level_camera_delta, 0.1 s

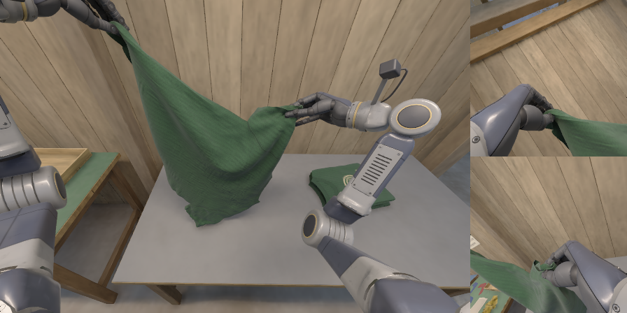R 145 228 422, -93 37 9, 8 -5 100, 0, tips 15 42 125, 22 52 126, 3 50 127, -12 47 122, -28 49 109. L -245 50 457, 33 70 63, -26 71 -65, 0, tips 15 -43 124, 21 -53 126, 3 -48 126, -12 -47 122, -28 -48 109. Base. Head 0 42. Camera 814, 0 67 74, 100 0 0

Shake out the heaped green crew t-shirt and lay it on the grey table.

R512478503513501488500t505539478i497479489m502486492r500501500l500501500 L486519496497494503500t505463479i498523489m502513493l500500500 B500500500
